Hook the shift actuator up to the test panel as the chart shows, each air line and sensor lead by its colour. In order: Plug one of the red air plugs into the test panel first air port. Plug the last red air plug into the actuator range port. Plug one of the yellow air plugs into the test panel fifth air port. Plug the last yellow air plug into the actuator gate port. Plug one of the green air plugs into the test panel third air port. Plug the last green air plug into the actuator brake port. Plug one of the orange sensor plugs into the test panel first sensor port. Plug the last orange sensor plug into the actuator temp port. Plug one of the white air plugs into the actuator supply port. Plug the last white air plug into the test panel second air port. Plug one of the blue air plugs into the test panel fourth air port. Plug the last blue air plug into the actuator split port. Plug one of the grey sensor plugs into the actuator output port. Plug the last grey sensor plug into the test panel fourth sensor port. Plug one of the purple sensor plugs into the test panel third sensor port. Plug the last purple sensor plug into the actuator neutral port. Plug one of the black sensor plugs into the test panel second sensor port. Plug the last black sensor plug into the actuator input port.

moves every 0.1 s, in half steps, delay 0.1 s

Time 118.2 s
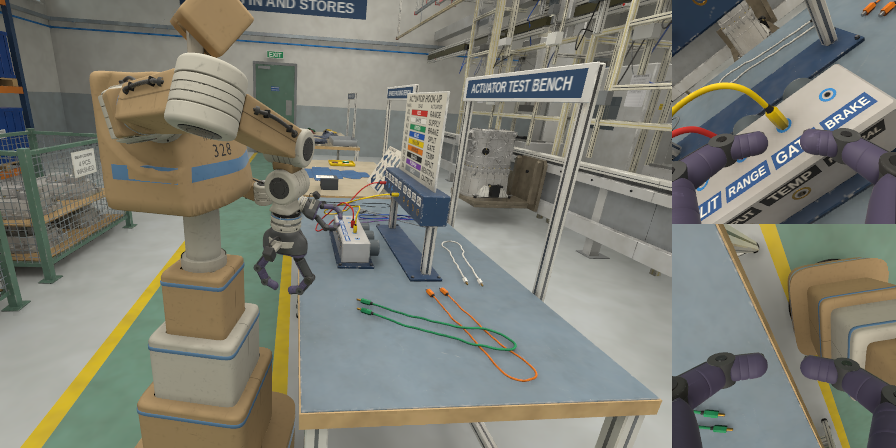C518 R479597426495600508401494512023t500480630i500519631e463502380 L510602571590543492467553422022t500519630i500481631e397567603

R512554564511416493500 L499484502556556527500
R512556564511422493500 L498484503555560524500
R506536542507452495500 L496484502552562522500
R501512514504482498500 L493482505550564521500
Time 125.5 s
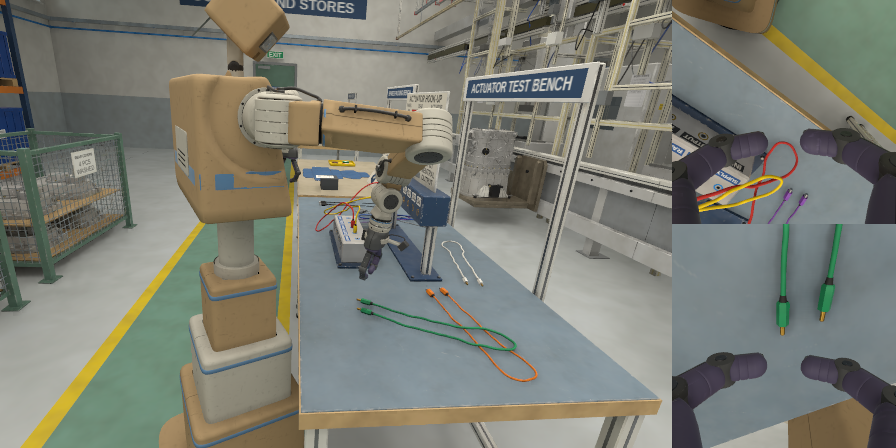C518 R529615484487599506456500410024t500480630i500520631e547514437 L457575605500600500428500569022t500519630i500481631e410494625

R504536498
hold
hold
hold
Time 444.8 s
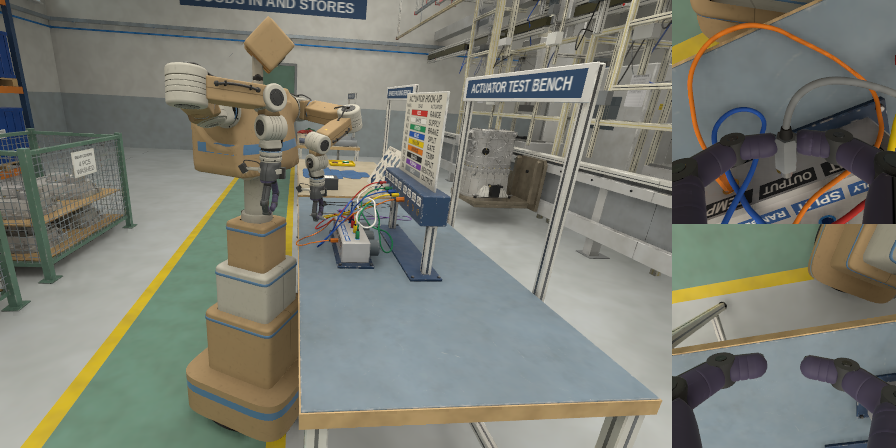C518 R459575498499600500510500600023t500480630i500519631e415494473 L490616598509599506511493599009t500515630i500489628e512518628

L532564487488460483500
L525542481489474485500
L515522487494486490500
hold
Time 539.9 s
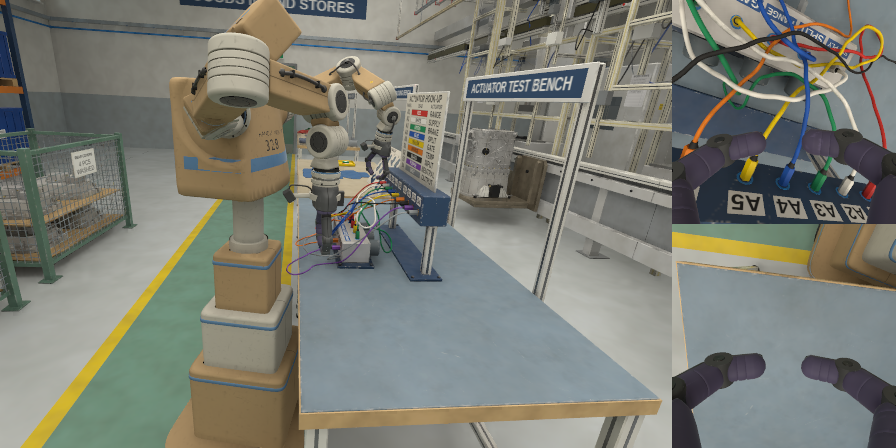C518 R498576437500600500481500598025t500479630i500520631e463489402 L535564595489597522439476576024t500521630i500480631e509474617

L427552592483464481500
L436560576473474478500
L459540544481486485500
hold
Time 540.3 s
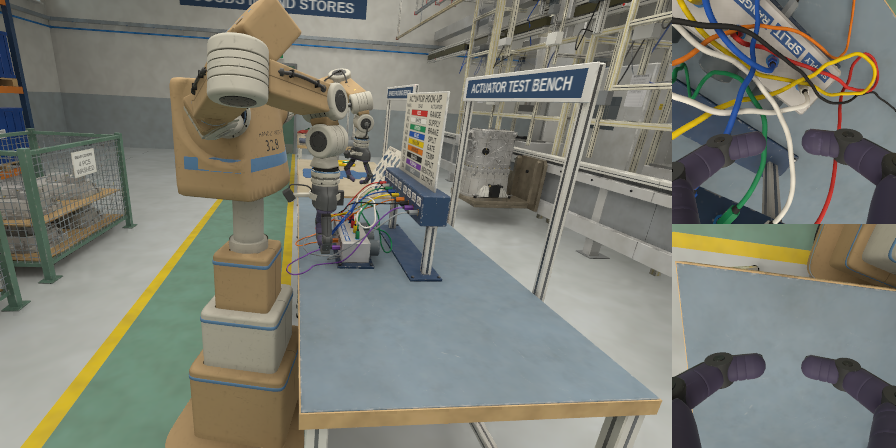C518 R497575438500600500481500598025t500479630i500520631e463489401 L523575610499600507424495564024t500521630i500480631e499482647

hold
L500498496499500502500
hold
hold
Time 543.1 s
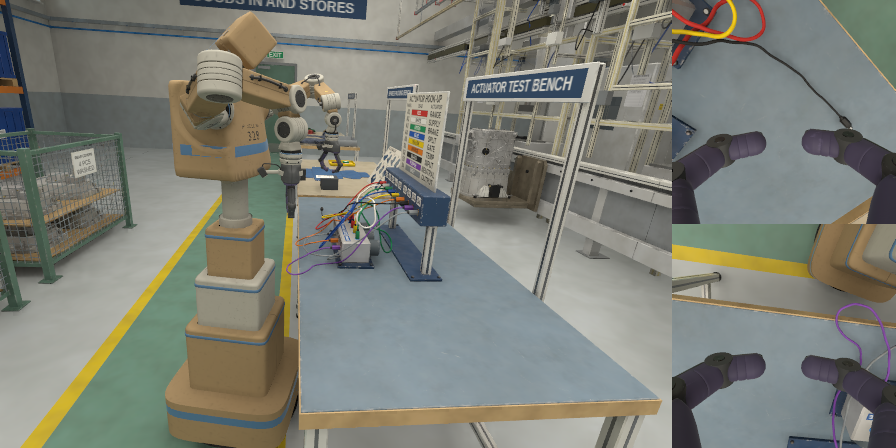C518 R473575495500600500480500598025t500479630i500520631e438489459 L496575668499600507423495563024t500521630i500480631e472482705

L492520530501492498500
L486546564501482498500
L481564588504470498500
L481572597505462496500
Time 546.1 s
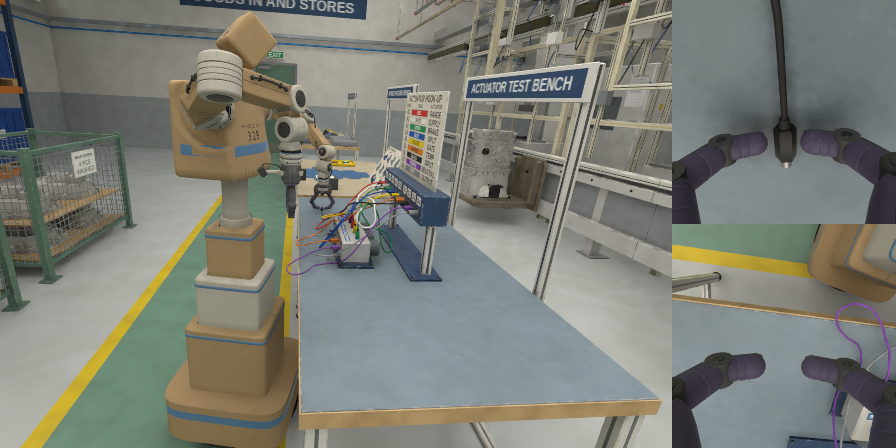C518 R473575495500600500480500598025t500479630i500520631e438489459 L487634715499599514400500496022t500520630i500481630e459521721

hold
Li500501500
Lt500498500i500504499
Lt500497499i500506498
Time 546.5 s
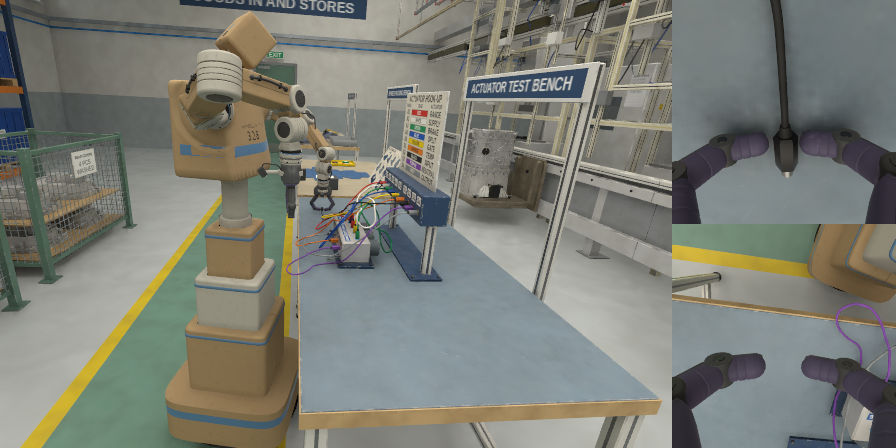C518 R473575495500600500480500598025t500479630i500520631e438489459 L488636715500599514400500496020t500519629i500482629e459522721

Lt500494498i500510496
Lt500492497i500513494
hold
Lt500491497i500510496
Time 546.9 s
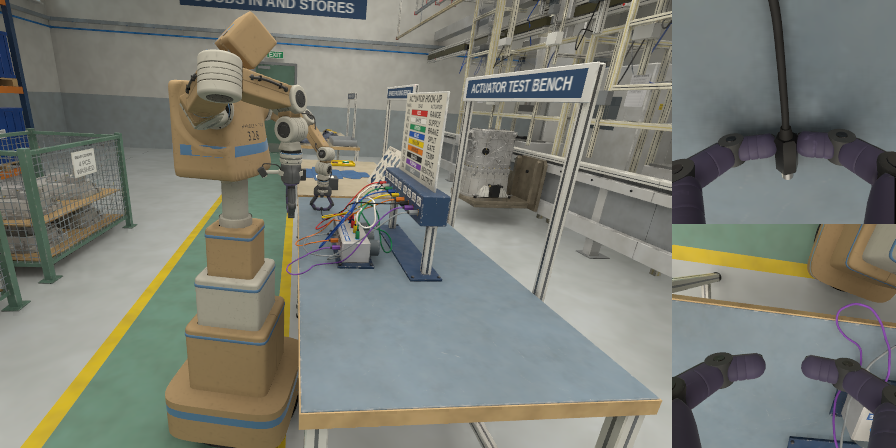C518 R473575495500600500480500598025t500479630i500520631e438489459 L487636715500599514400500496011t500516627i500489627e459522721

Li500510497
Lt500491497
L498494499t500489495i500514494
L500462493t500487493i500517490
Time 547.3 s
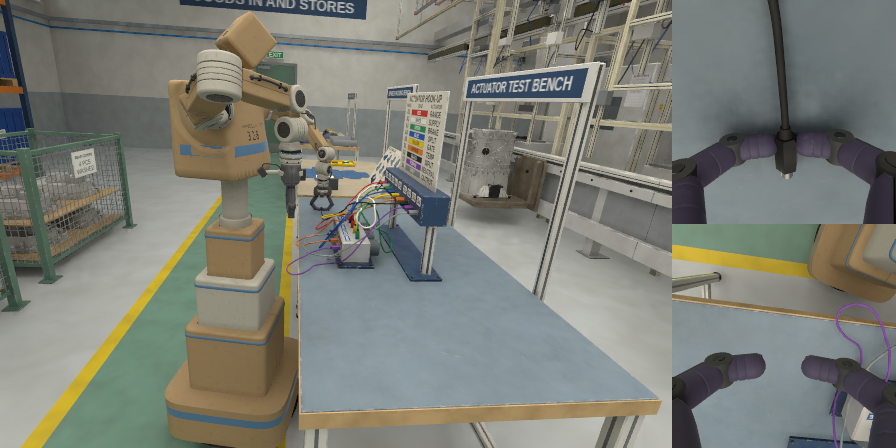C518 R473575495500600500480500598025t500479630i500520631e438489459 L487636715500599514400500496010t500515629i500488628e459522721

L500426484500502500500t500488493i500516491
L501400470497512501500t500489494i500515493
L504392461497522501500t500487493i500517492
L507392451498532503500t500486492i500519490
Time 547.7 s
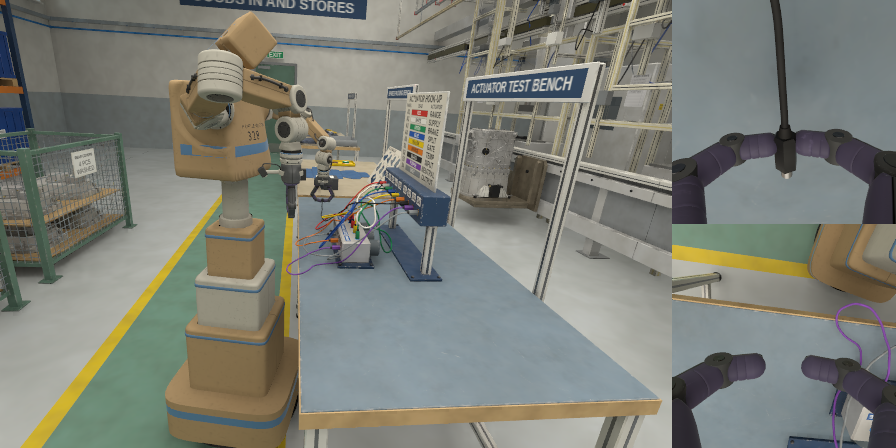C518 R473575495500600500480500598025t500479630i500520631e438489459 L488618709501599513400501504009t500514629i500488628e454514725

L508392442497538505500t500485490i500520488
Re502500501 L508400435497544505500t500486491e523462488
L508408426498548503500e536452477
L508418414498552503500e549444468
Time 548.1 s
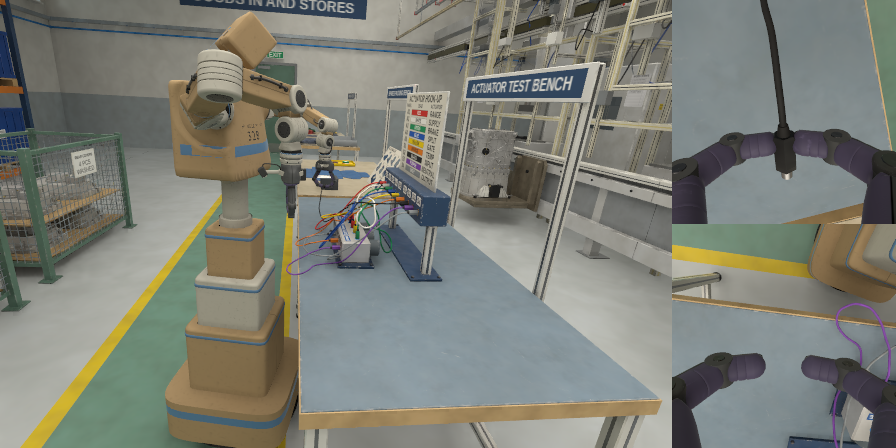C518 R473575495500600500480500598025t500479630i500520631e438489459 L490597696503599510406500535008t500513629i500488629e456506724

L505426404498554503500e559432453
L500440401498554503500e561436443
L499448393498556503500
L497458390498556503500e564450426
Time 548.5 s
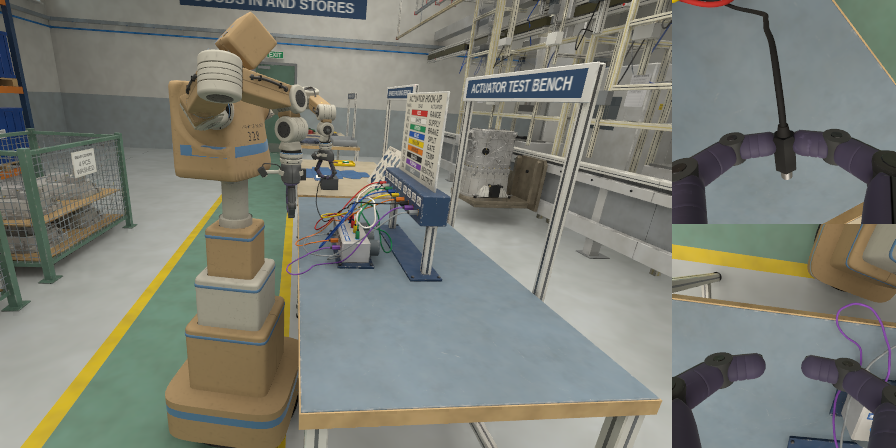C518 R473576495500600500480500598025t500479630i500520631e438489459 L492584674505600507427499569008t500513629i500488629e468493713

L493466385496556502500e561450411
L489480383497554501500e559462407
L482492383497552501500e555478400
L476502386497546501500
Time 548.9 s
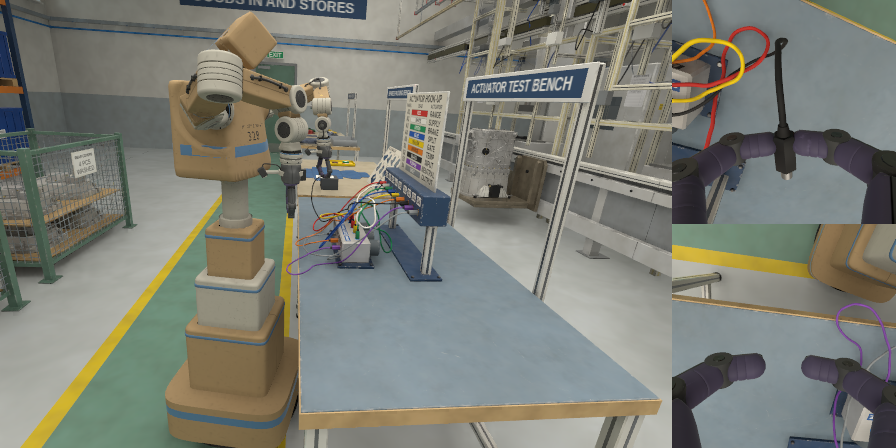C518 R473576495500600500480500598025t500479630i500520631e438489459 L490580653507600505455499589008t500513629i500488629e478486699

L470514388498544499500t500488492i500518489
L466526390498538499500t500487491i500519488
L465536397498530499500t500488492i500517490
L466550404498518499500t500487491i500519488
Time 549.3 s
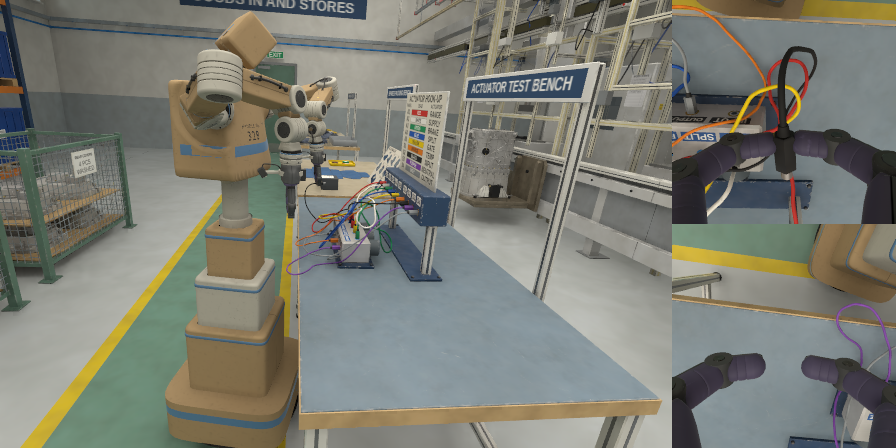C518 R473576495500600500480500598025t500479630i500520631e438489459 L484584629508600502484499599008t500513629i500488629e488486675

L467564414t500486491i500520488e516554396
L474584437497502498500e510578423
L485600461
L497608485
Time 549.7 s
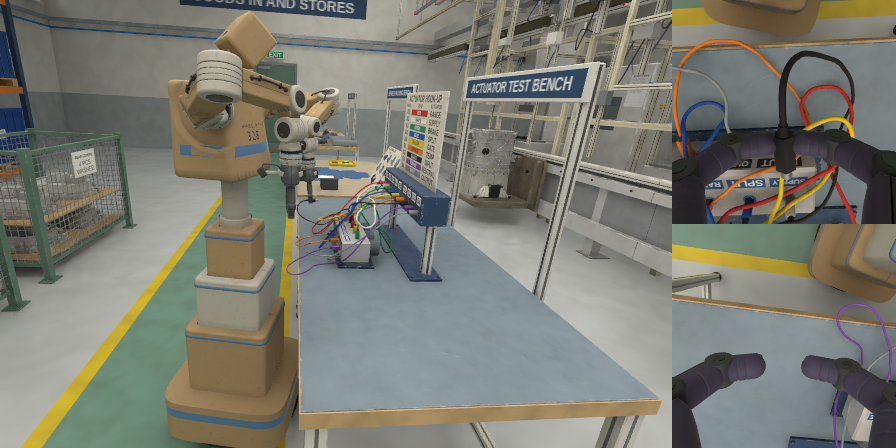C518 R473576495500600500480500598025t500479630i500520631e438489459 L478603611508600501490499599008t500513629i500488629e492504650

L511604497
L530584508
L545564514
L548540516
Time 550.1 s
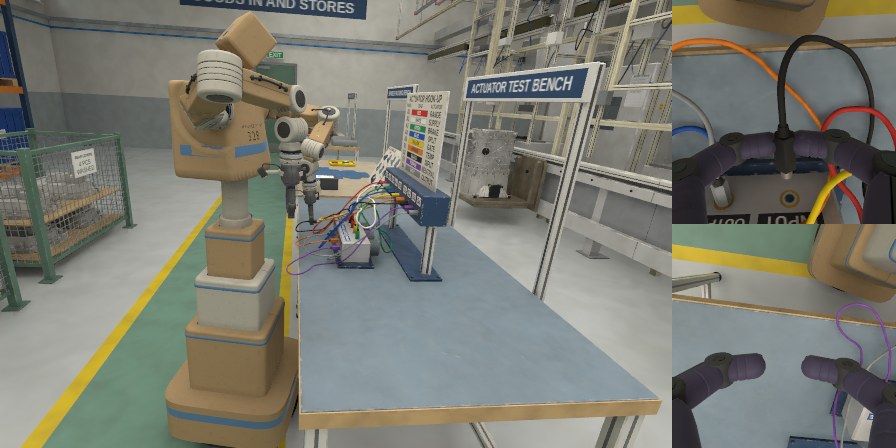C518 R473575495500600500480500598025t500479630i500520631e438489459 L483622611508600501490500599008t500513629i500488629e491519650

L545522514
L536510509
L528504507t500489493i500516492
L518500506t500492496i500512494e501494498
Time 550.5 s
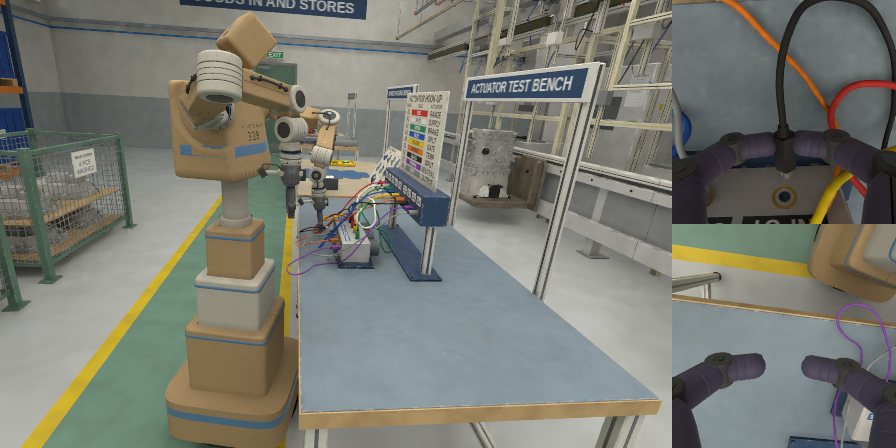C518 R473576495500600500480500598025t500479630i500520631e438489459 L492626612508600501489500599008t500513629i500488629e491520653

Lt500493497i500510495
hold
Li500511495
hold
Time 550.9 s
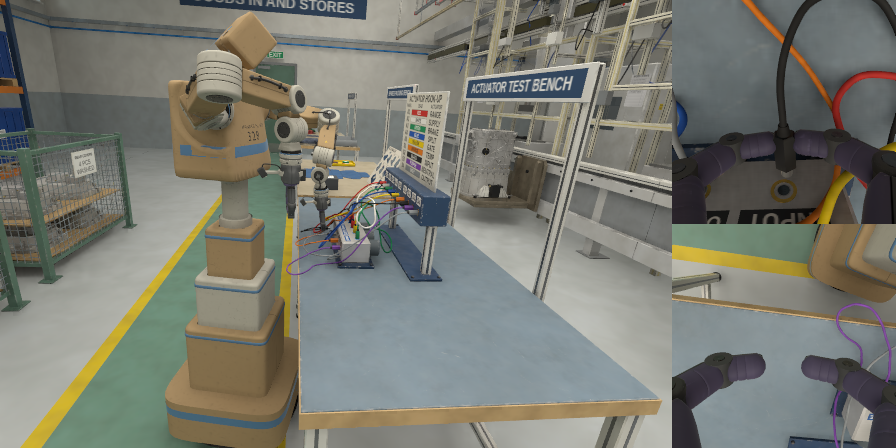C518 R473576495500600500480500598025t500479630i500520631e438489459 L493626613509600501489500599009t500514630i500488630e492519652

hold
L498498503
L497498505
hold
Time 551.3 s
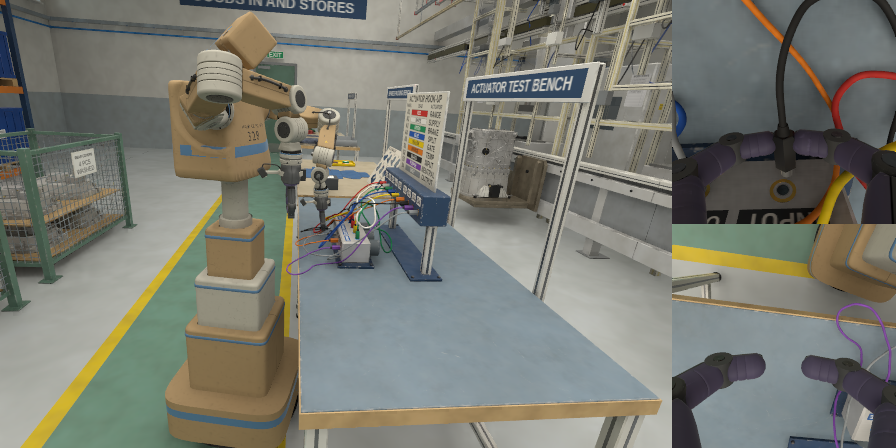C518 R473576495500600500480500598025t500479630i500520631e438489459 L493626613509600501489500599009t500513630i500488630e492519653

hold
hold
L504498500500502500500
L512496500500504500500
L514494499501504498500
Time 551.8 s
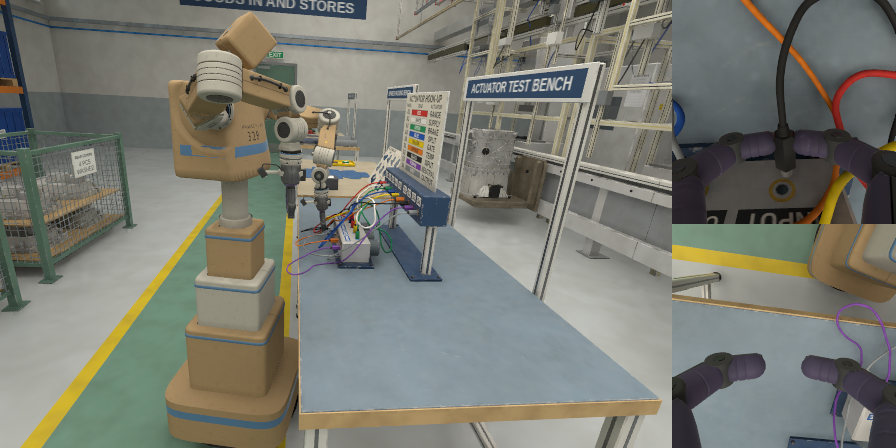C518 R473576495500600500480500598025t500479630i500520631e438489459 L493626613509600501490500600009t500513630i500488630e492519653

L514494499501504498500
L511496502501504498500t500491495i500514492
L510498503t500490494i500516491
L510498503t500488493i500518489
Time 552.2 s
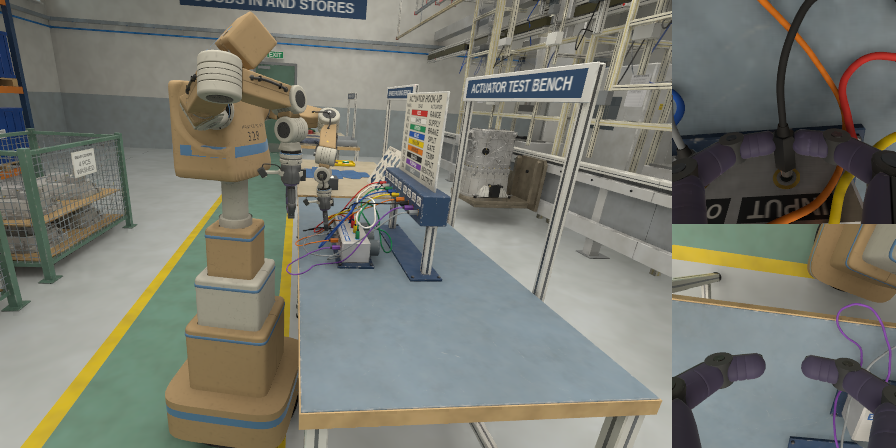C518 R473576495500600500480500598025t500479630i500520631e438489459 L497625613510600501493499600009t500513630i500488630e492519652

L510498503t500487492i500520487e499508509
Lt500486491i500522486e499508509
Lt500485490i500523485
hold
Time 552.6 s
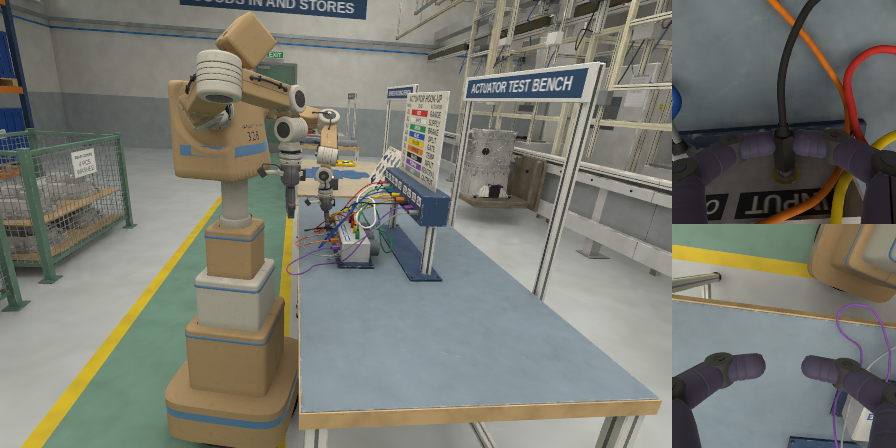C518 R473575495500600500480500598025t500479630i500520631e438489459 L498626613510600501493500600008t500513630i500488630e492520653

hold
L506496501
L510496503
L514496504
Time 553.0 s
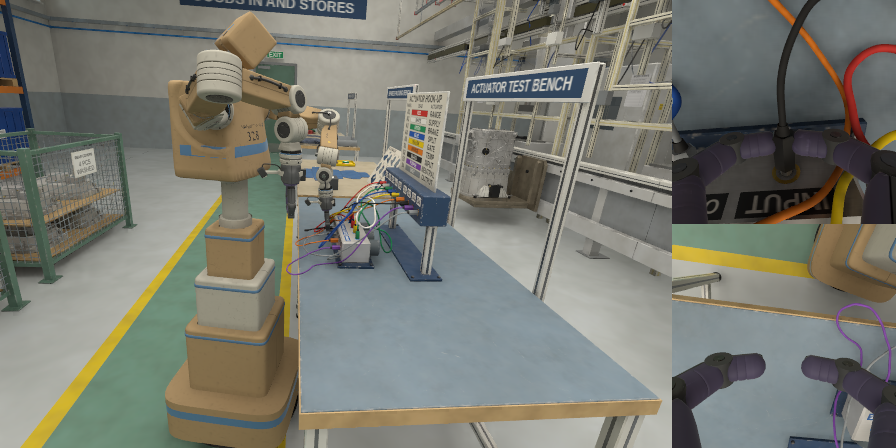C518 R473576495500600500480500598025t500479630i500520631e438489459 L498626613509600501493499600008t500513629i500488630e492520653

L514496504
L517496503
L519496504
hold
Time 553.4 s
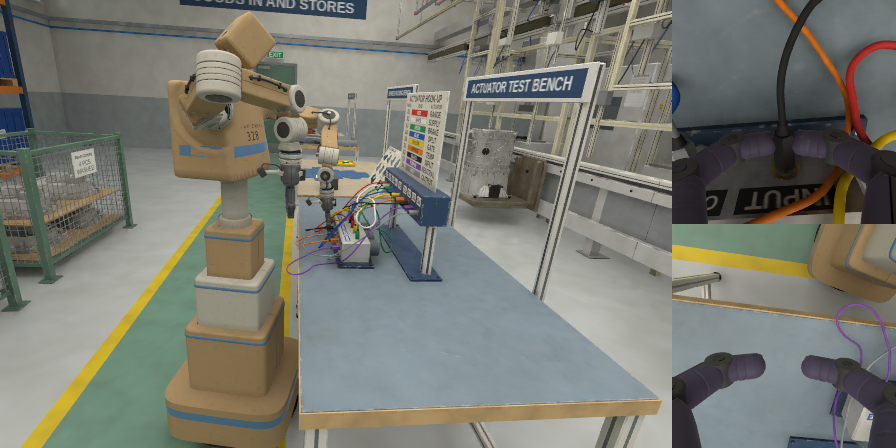C518 R473575495500600500480500598025t500479630i500520631e438489459 L499626613509600501493499600008t500513629i500488630e491520653

L514498504
hold
L510496503
hold
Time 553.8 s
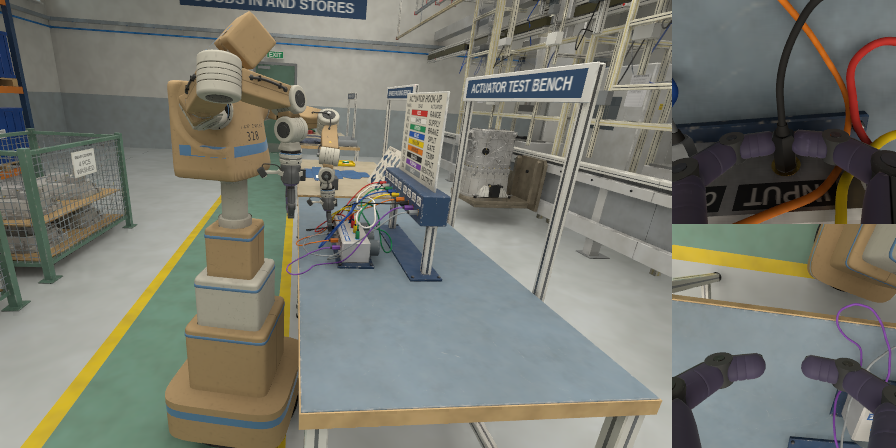C518 R473576495500600500480500598025t500479630i500520631e439489459 L500626613509600501493499600008t500512629i500488630e491520653

L502496504
L496496502
L495496501
hold
hold
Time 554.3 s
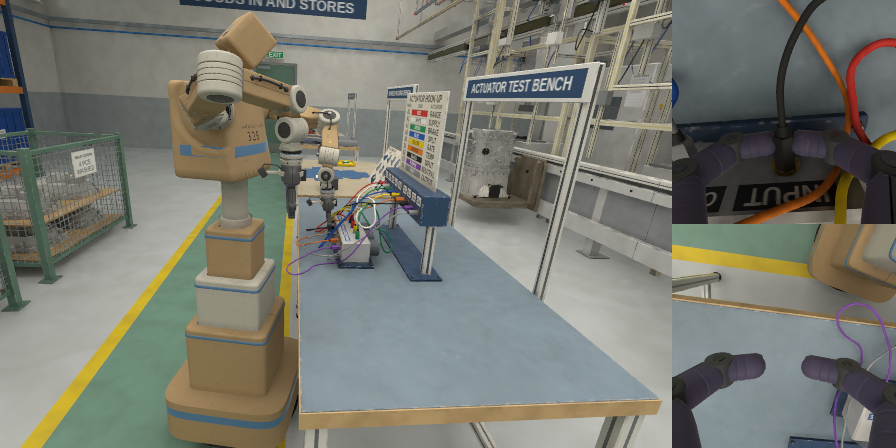C518 R473576495500600500480500598025t500479630i500520631e438489459 L499626613510599501493499600008t500512629i500488630e492520653

hold
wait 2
Lt500487492i500520487
Lt500495496i500510494
Lt500505500i500497499
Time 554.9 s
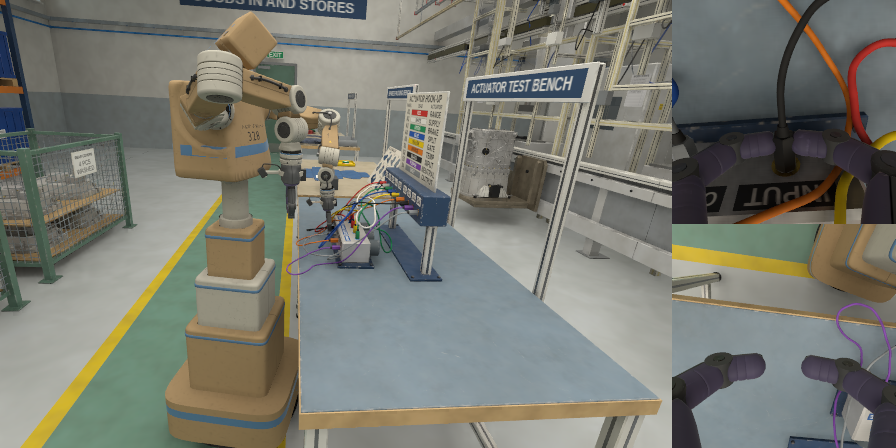C518 R473576495500600500480500598025t500479630i500520631e438489459 L499625613510600501493500600009t500513629i500488630e492520653

L496498502t500508502i500492501
Lt500508502i500492501
Lt500506501i500493501
Li500497500
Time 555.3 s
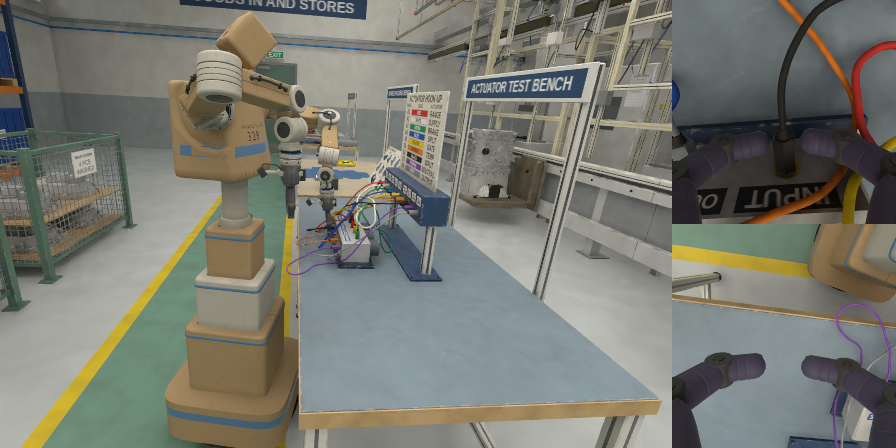C518 R473576495500600500480500598025t500479630i500520631e438489459 L499626613510600501493499600025t500521631i500480631e492520653

Lt500502499i500499500
Li500501500
Lt500500499
hold
Lt500499500
hold
Lt500499500
L484482500t500499500
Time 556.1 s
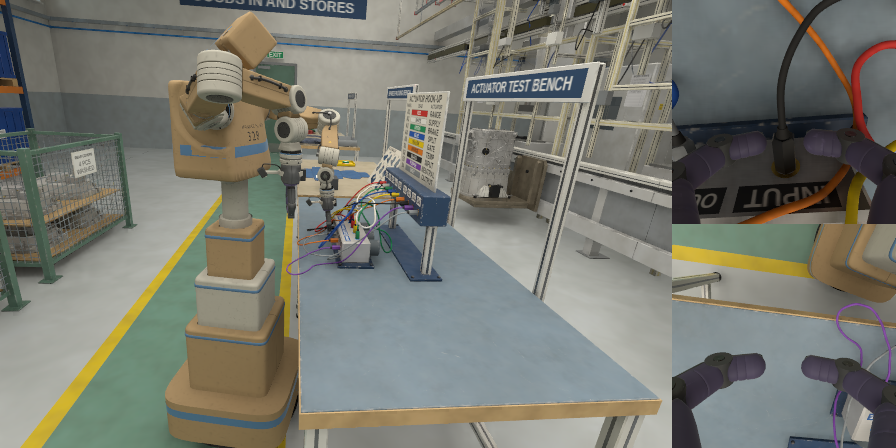C518 R473576495500600500480500598025t500479630i500520631e438489459 L499626613510600501493499600025t500522630i500480631e492520653

L460456498t500499500
L442426496e505450499
L436404495t500499501e505434496
Re503498502 L441394505e502428504
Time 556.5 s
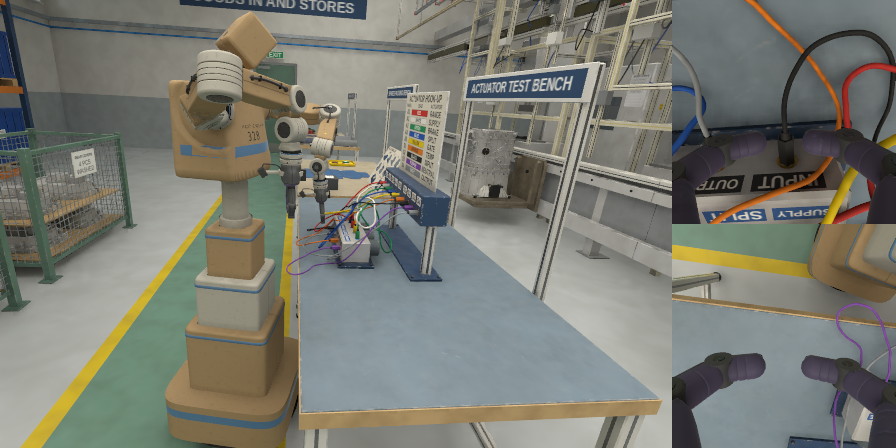C518 R473576495500600500480500598025t500479630i500520631e438489459 L489612612510599500493500600024t500521630i500480631e492511653

L452390523501498503500e500420523
L469400554500496504500e496424555
L488424588501496505500e491436592
L501444614501494505500e482458623
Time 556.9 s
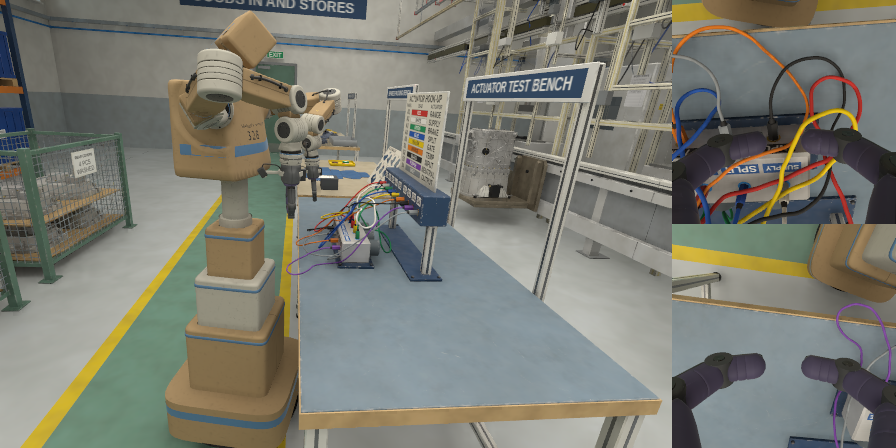C518 R473576495500600500480500598025t500479630i500520631e438489459 L483594619510600500492501600024t500520631i500480631e492499659

L509460621500494507500e469472637
L513468625500494507500
L514472624501494505500
L513472621500492504500t500500499
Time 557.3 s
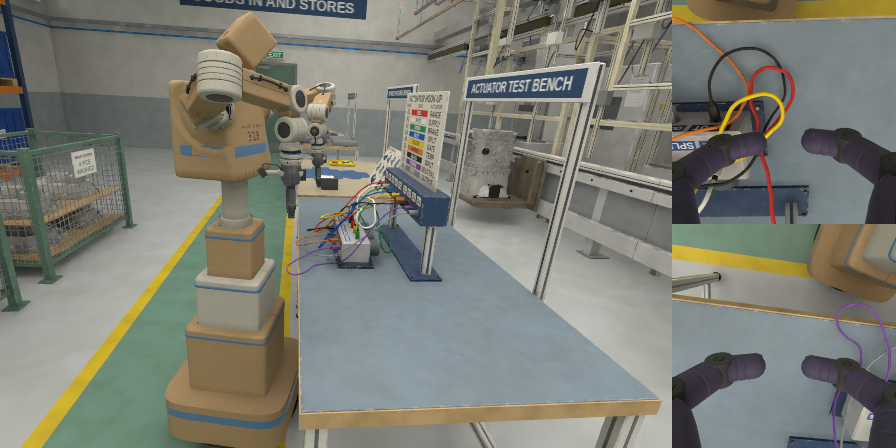C518 R473575495500600500480500598025t500479630i500520631e438489459 L486585648505600500487501599024t500520631i500480631e482491695

L513472621500494504500
L515472622501494505500
L515474622501494505500e418506577
L516474620502494504500e423504562
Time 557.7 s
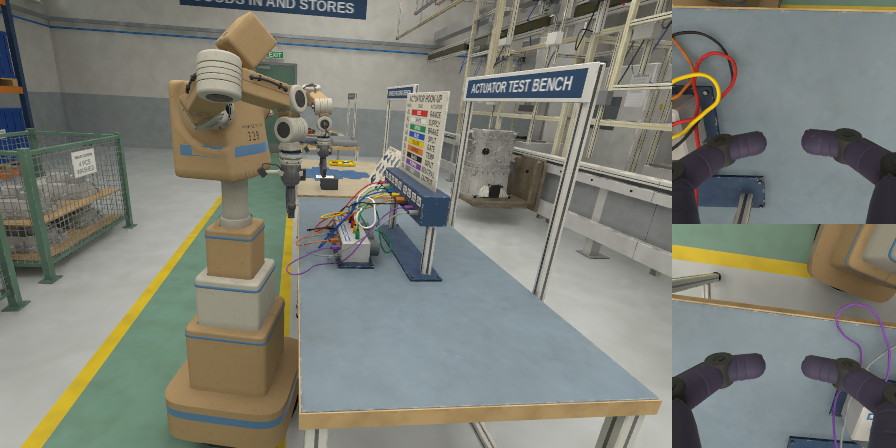C518 R473575495500600500480500598025t500479630i500520631e438489459 L489580670502600499483501599024t500520630i500480631e468492713

L515474615502496504500e437502542
L510478587e457502526
L505488542e486498508
hold
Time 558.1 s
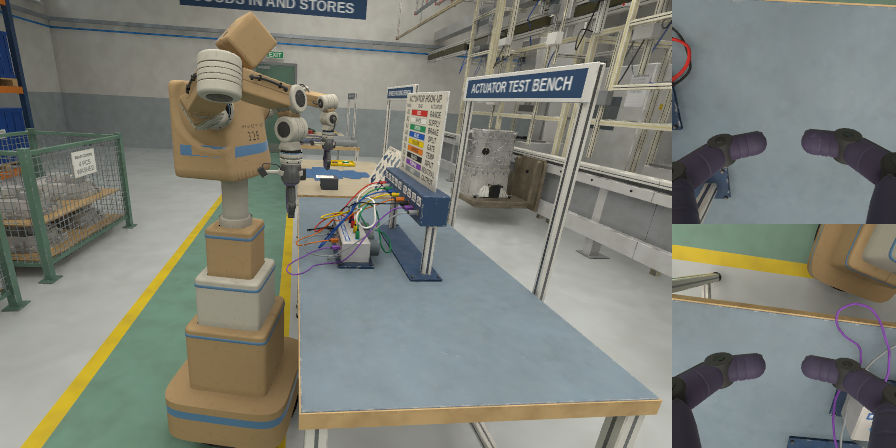C518 R473575495500600500480500598025t500479630i500520631e438489459 L492576691500600498481502598024t500520630i500480631e453494724

hold
L498496499
hold
hold
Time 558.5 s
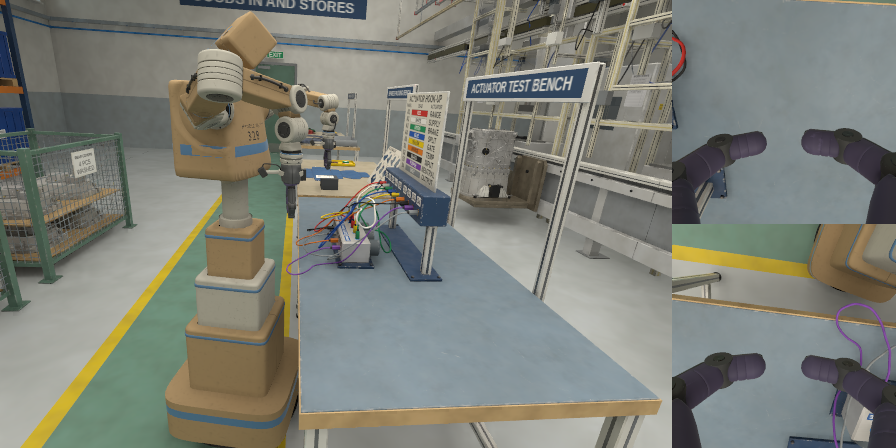C518 R473575495500600500480500598025t500479630i500520631e438489459 L492576691500600500481500598024t500520630i500480631e453494724

hold
hold
hold
hold
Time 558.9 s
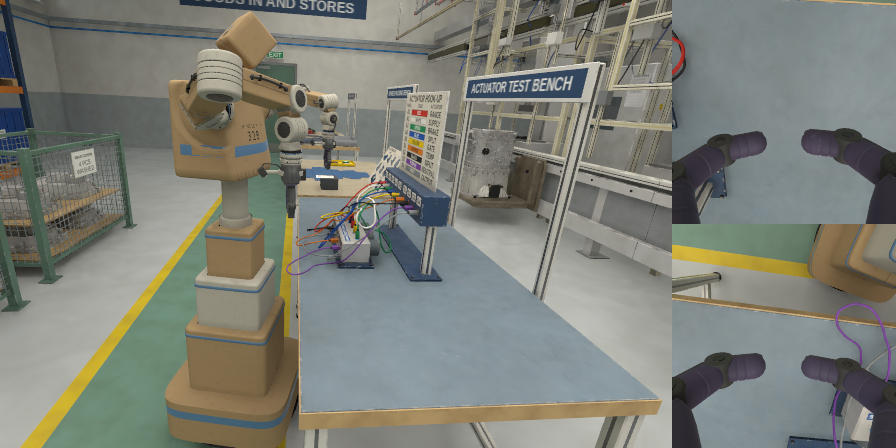C518 R473575495500600500480500598025t500479630i500520631e438489459 L492576691500600500481500598024t500520630i500480631e453493724

hold
hold
hold
hold
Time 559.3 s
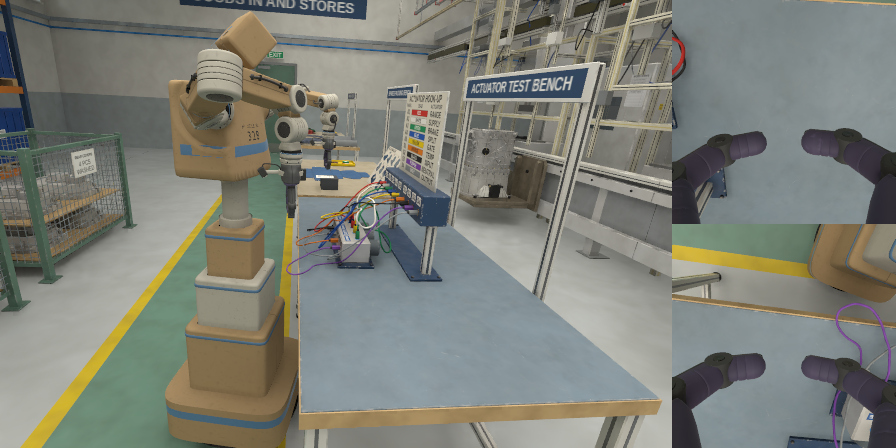C518 R473575495500600500480500598025t500479630i500520631e438489459 L492576691500600500481500598024t500520630i500480631e453493724

done
